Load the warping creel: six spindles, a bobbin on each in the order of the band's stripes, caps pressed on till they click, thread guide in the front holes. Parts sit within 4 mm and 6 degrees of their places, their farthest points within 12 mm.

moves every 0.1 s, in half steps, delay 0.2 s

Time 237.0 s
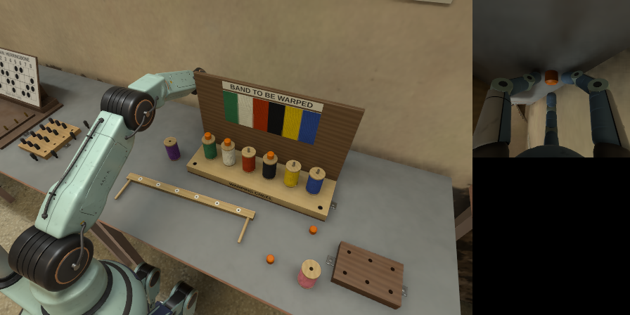C547 R498678458562578491550469581037t500473646i523514646m477514647e427602388

Rt500509500i492495500
hold
Rt500508500
hold
Rt500505500i495496500
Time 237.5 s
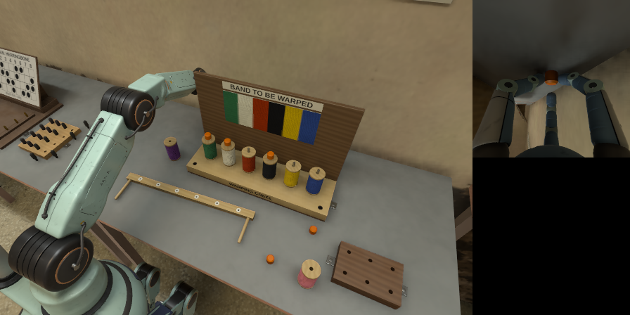C547 R498678458562578491550469581028t500481647i517511647m477514647e427602388

Rt500506499i494494499
Rt500507498i493492498
Rt500507497i492491496
Rt500507496i492489494
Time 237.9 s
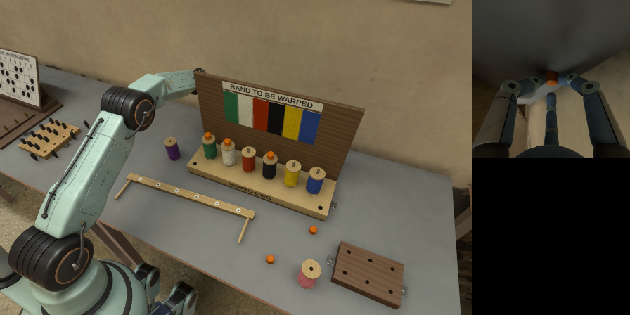C547 R498678458562578491550469581026t500482648i516511648m477514647e427602388

Rt500508495i494489494
hold
hold
hold
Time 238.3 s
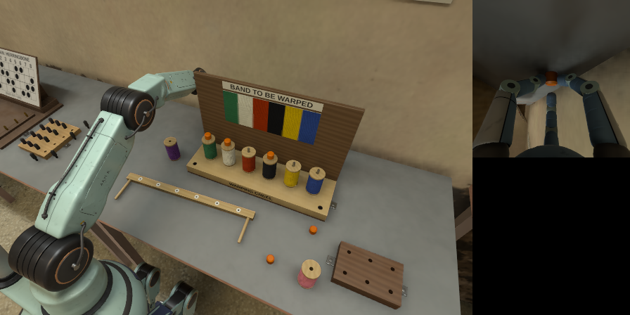C547 R498678458562578491550469581026t500483646i516510647m477514647e427602388

R490496500
R475494503
R443496507
R414498511
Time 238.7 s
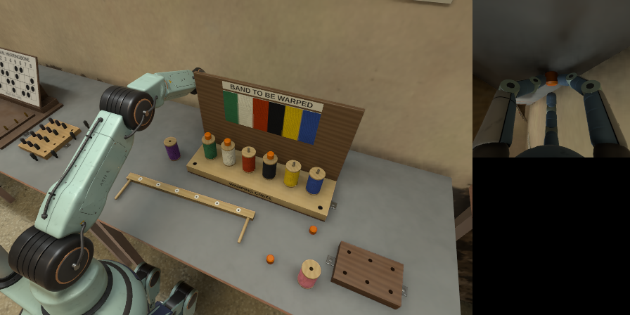C547 R494678458562578491550469581026t500483646i516510647m477514647e426600388

R397498514
R393500513
R395500513
R404500511
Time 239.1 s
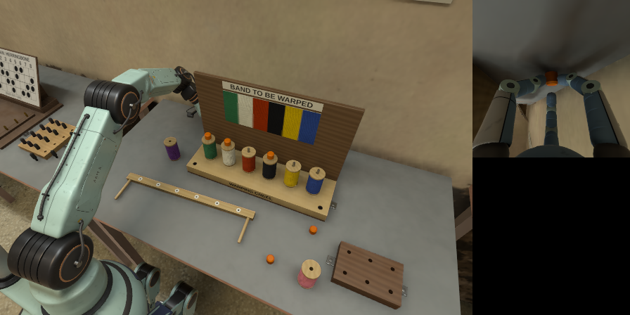C547 R475677461562578492550468581026t500483646i516510647m477514647e416596389

R421502508
R442504506
R469506504
R489504502
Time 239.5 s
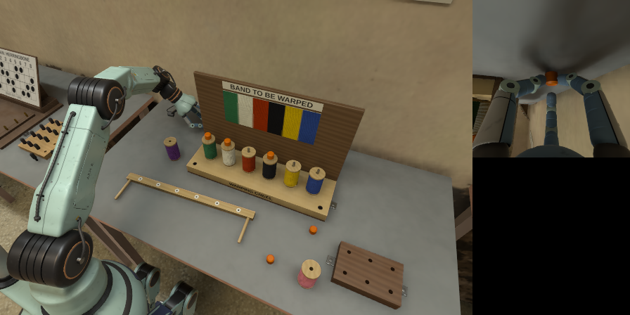C547 R458678463562578492550468581026t500483646i516510647m477514647e408594390

R498502502
R500502500
hold
hold
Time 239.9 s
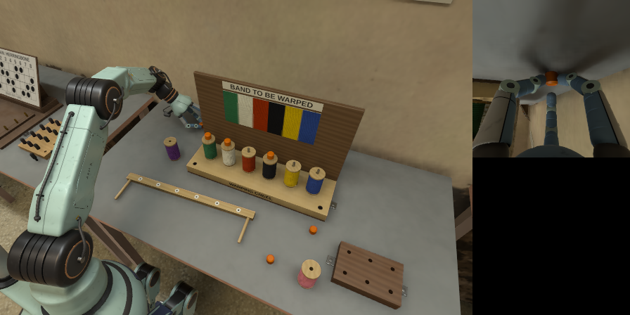C547 R456678463562578491550469581026t500483646i516510647m477514647e408595391

Rt500500501i499499499
Rt500500501i499500500
Rt500499500i501500500m499501500
Rt500498499i503501500m497502500
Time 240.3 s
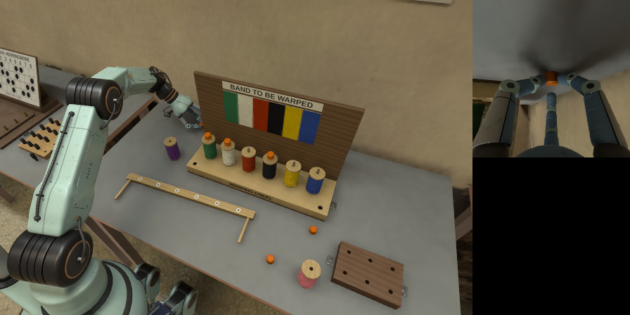C547 R456678463562578491550469581027t500481647i517511648m477514647e408595390

Rt500496499i504501500
Rt500497499m500499500
Rt500496500i504502500m503498500
Ri502501499
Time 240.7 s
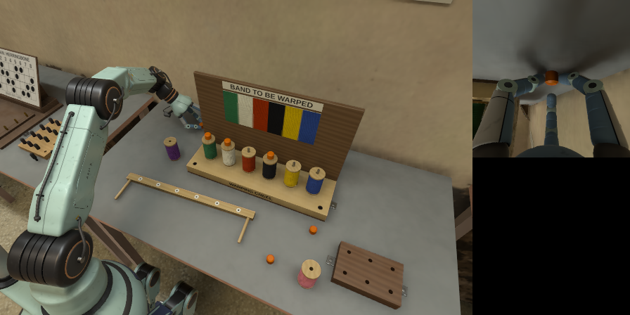C547 R456678463562578491550469581033t500478646i520512648m475515647e408595390

R500500500500500502500
R502500500501500515500t500499500
R502500500505500527500t500499500
R504498499505500534500
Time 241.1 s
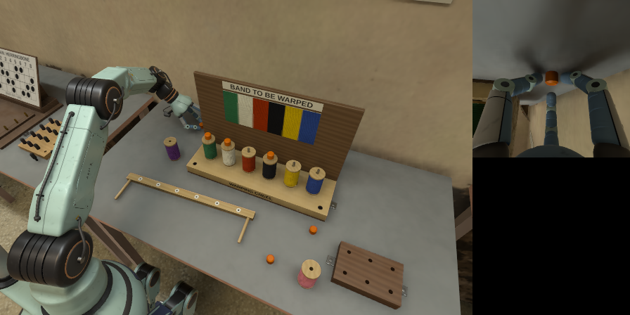C547 R456679463557582492552472580034t500476646i522513647m478513647e409594390

R504498501505500538500
R504500501505500538500
R504502501505500536500
R504502499505500536500
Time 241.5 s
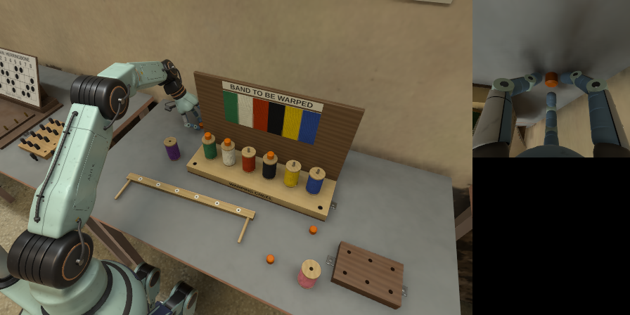C547 R456679463536593495558482580034t500475646i522513647m478513647e415592387

R502504498505500538500
R504504501505500538500
R504506501505500534500
R504504501504500521500
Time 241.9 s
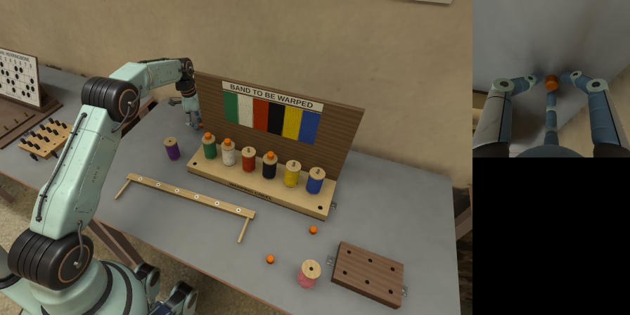C547 R456680464510600498561495579034t500475646i522513647m478513647e422594386

hold
hold
R498498498t500504500i496497500m505497500
R496498497
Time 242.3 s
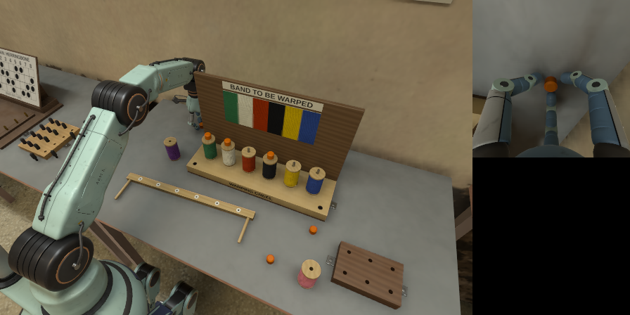C547 R456680464500600500561500579034t500475646i522513647m478513647e425596386

R498498498t500504500i496497500m505497500
Rt500504501i495498500m505497500
R500500500t500504500i495498500m505497500
Rt500505500i495498500m505497500
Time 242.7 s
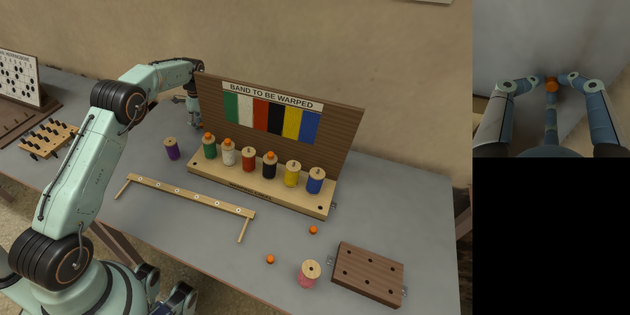C547 R456680463500600500561500579022t500480647i517510647m484509647e425595386

Rt500506500i495497500
Rt500503499i496498498m505497498
Rt500507496i489494494m512493493
Rt500512492i483490489m518489488
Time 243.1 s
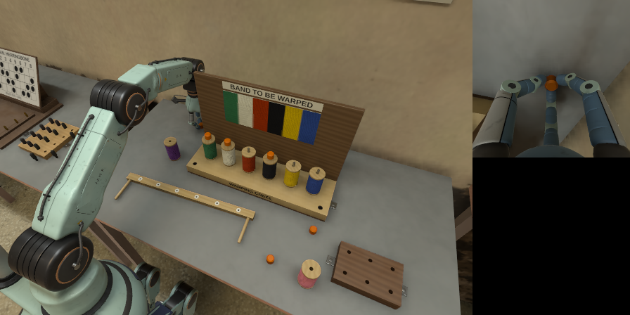C547 R456680463500600500561500579018t500483648i515509648m486508648e425595386

R498498498t500514493i482489489m519489488
R491480486i482490489
R481462472
R470452449m518490489
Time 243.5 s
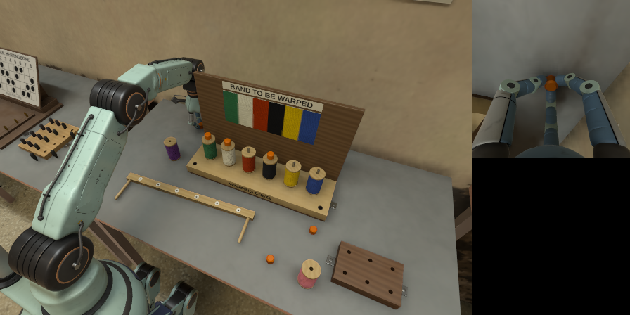C547 R455678462500600500561500579016t500483646i514508646m487507647e424593385

R461450431
R461446423
R465442421
R476440420
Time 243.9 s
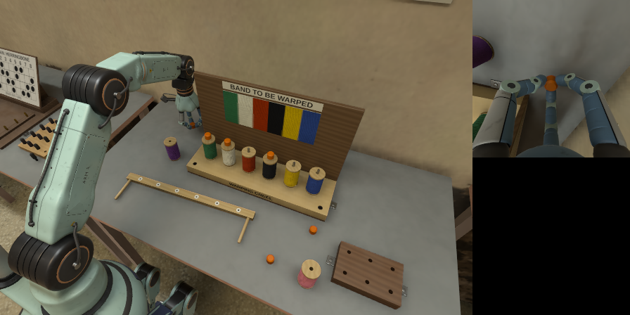C547 R447668449501600501561499579016t500483646i514508646m487507647e419575373

R486438420
R500438420
R514438421
R532440425498498502500
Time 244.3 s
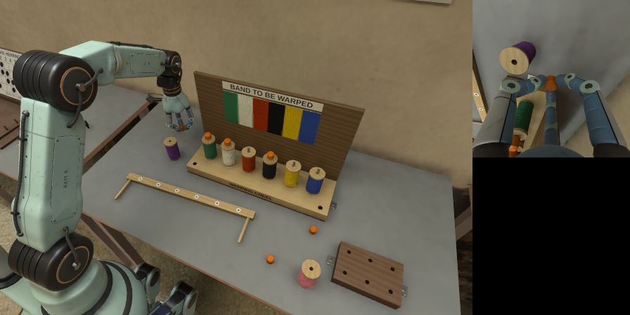C547 R444655431501600501561499579016t500483646i514508646m487507647e414561356

R547442428498494502500
R564452436498492502500
R577460444498490500500
R585470452500490500500
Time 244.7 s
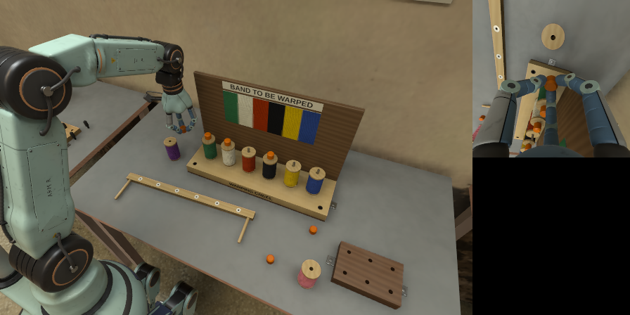C547 R455642414500600500557500582016t500483646i514508646m487507647e412554344

R590478457500490500500
R595486464498492500500
R600492469498492498500
R597500475498490498500
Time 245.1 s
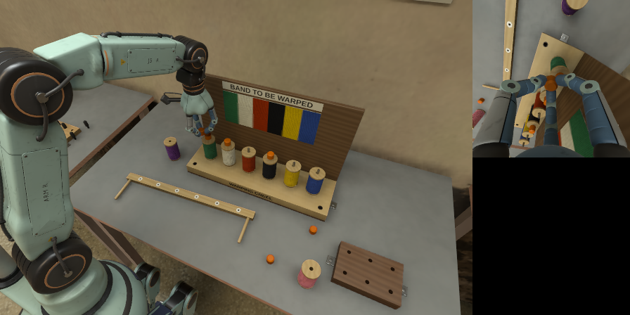C547 R475637405499600500551500586016t500483646i514508646m487507647e417555343

R600504478500490500500
R600510480500492500500
R597516483500492498500
R578516487500492498500
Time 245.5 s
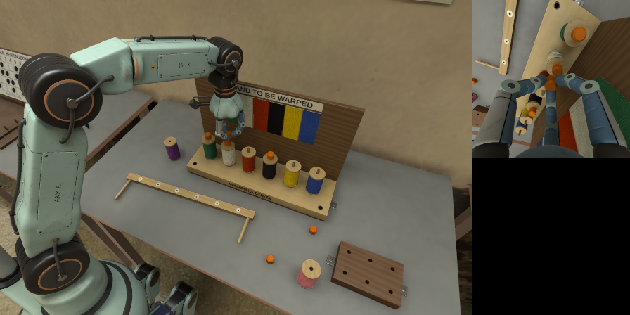C547 R494638401499600500546500589016t500483646i514508646m487507647e429561347

R559516492500494498500
R531510496
hold
hold
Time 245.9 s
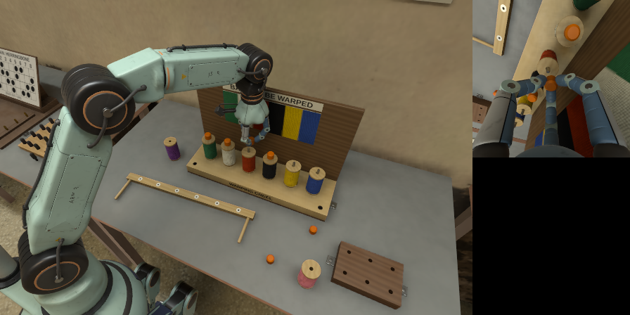C547 R507641399500600500542500591016t500483646i514508646m487507647e438567349

hold
R493500496500500502500
R483502492
R483504492500500502500
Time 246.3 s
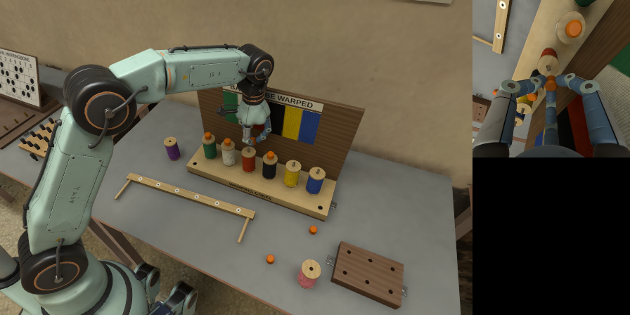C547 R506641399499600500542500591016t500483646i514508646m487507647e437566349

R489506496
R494512499
R498512500
R500512500
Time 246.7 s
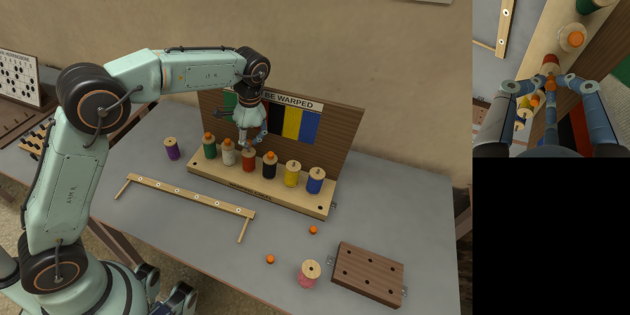C547 R504643398499600500542500591016t500483646i514508646m487507647e436565348

R500512500
R500512500
R500510500
R500506500
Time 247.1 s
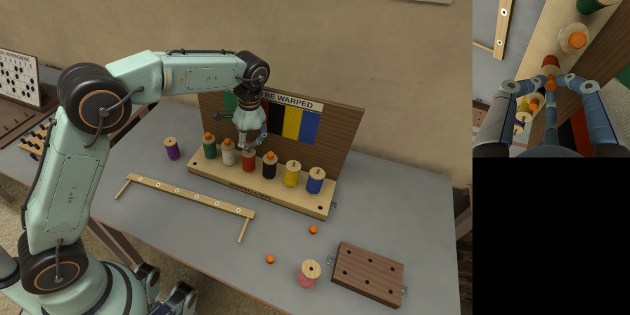C547 R504645398499600500542501591016t500483646i514508646m487507647e436565349

hold
hold
hold
R500506500
R500514500
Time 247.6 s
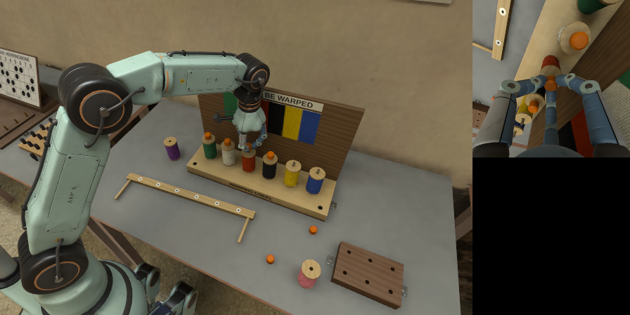C547 R504646398499600500542501591016t500483646i514508646m487507647e436565349

hold
hold
hold
Rt500510495i486493493m514493493
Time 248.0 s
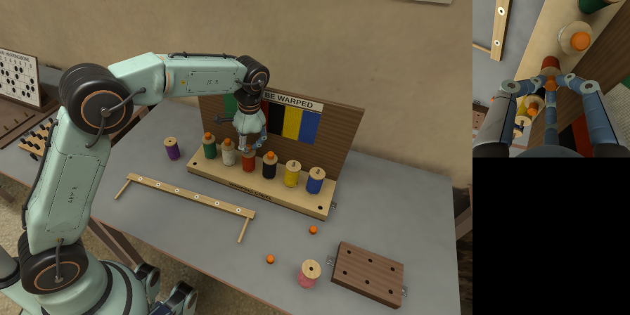C547 R504648398499600500542500591017t500483647i515508647m486508647e436566349

Rt500504499i495498498m505498498
Rt500499500i501500500m499500500
Rt500497500i503501500m497501500
Rt500495500i504502500m496502500
Rt500491500i507504500m491505500
Rt500494500m493505500
Ri504503500m495503500
Ri501501500m499501500
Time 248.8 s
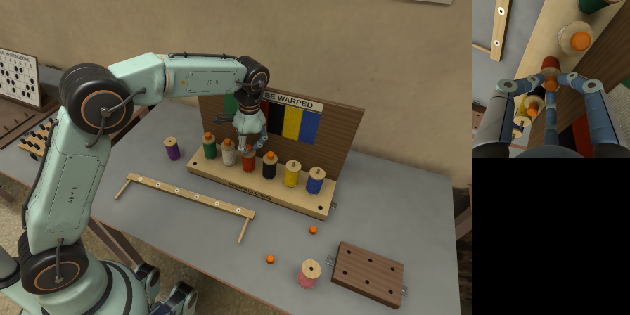C547 R504648398499600500542501591030t500476647i520511647m481511647e436566349

hold
R500496500
R498484500
R498470498
R498464498500500498500
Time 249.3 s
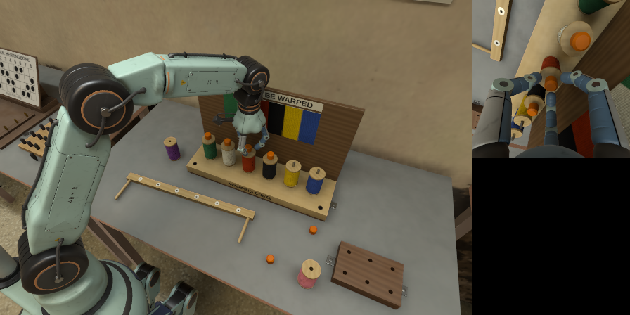C547 R504647398499600500542501591035t500474647i522513647m478513647e436565349

R498466500
R498480500
R500494500
hold
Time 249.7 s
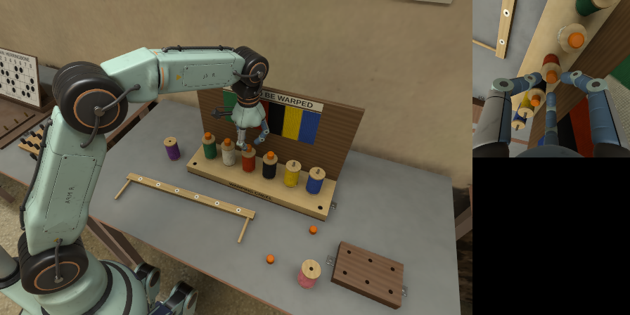C547 R503640397500600500542500591035t500474647i522513647m478513647e434564347

hold
R500502500t500505500i495498500m505497500
R500504502
R500504502t500505500i495497500m505497500
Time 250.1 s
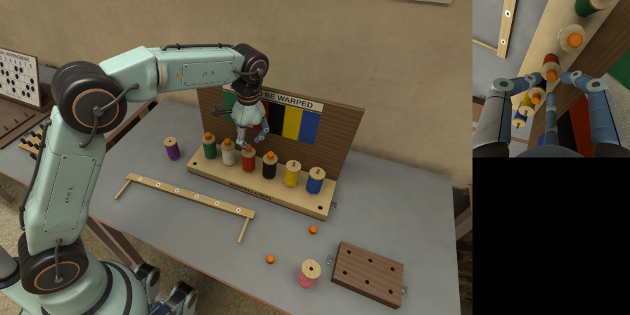C547 R503640397500600500542500591031t500477647i520512647m480512647e434564347

R500504500t500505500i495497500m505497500
R500504500t500505500i495497500m505497500
R500504500t500505500i495497500m505497500
R500504500t500505500i495497500m505497500
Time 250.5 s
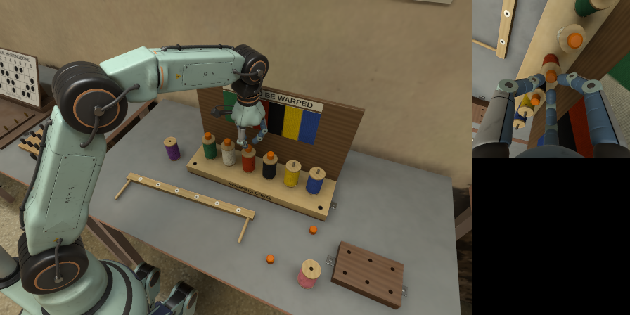C547 R503641397500600500542500591018t500483647i515509647m486508647e435564348

R500504500t500505500i495497500m505497500
R500504500t500505500i495497499m505497499
Rt500505500i495497499m506497499
R500504500t500505500i495497500m505497500
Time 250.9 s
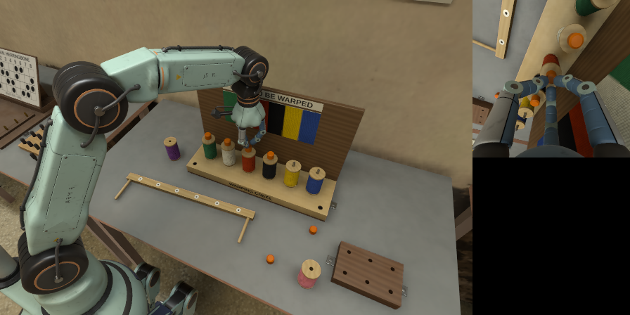C547 R503642397500600500542500591007t500488647i510506647m490505647e435564348

R500506500t500505500m504498500
R500512500t500505500i496498500m504498500
R500520500t500505498i494497497m506496497
R500526500t500505497i493496496m507496496
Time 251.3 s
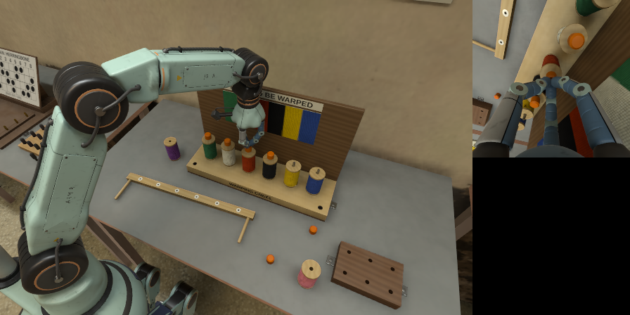C547 R503643397500600500542500591000t500492648i507504648m494504648e435564348

R500534500
R498536500498500502500m507497497
Rt500508496i491495495m509496496
hold
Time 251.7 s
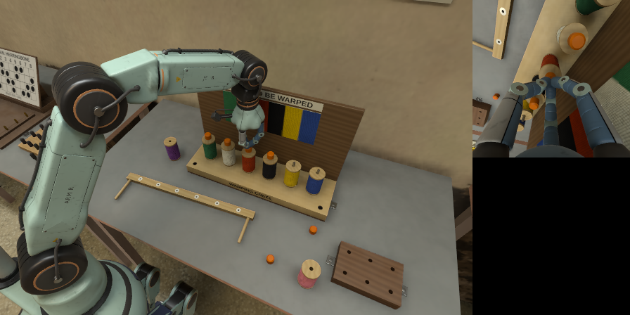C547 R503644398501600501542499591000t500491647i507504647m495502646e435564348

hold
R502514498t500505497i493496496m505498498
R502502498t500495499i503502498m495504500
R500498498t500486499i514508499m484510501
R500496498t500481500i517510500m481512501
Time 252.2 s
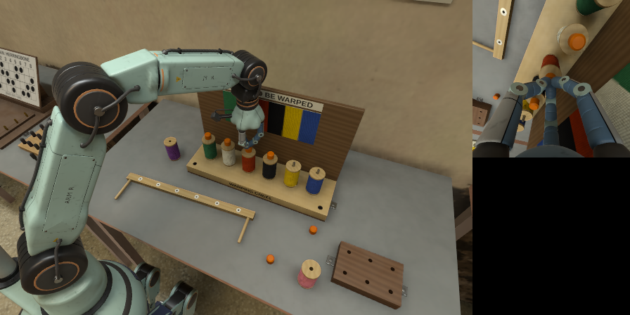C547 R503644398500600500542500591000t500491647i508504647m495503646e435564348

R500478492
R500462482
R497464454t500497500m496502500
R494478431
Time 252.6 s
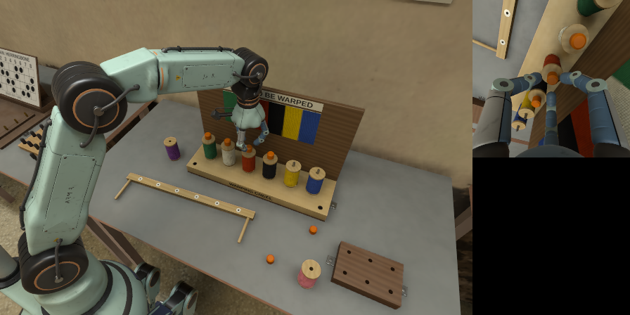C547 R503639394500600500542500591039t500472647i524514647m476514646e434563347

R494488431
R495496446
R498500471
hold
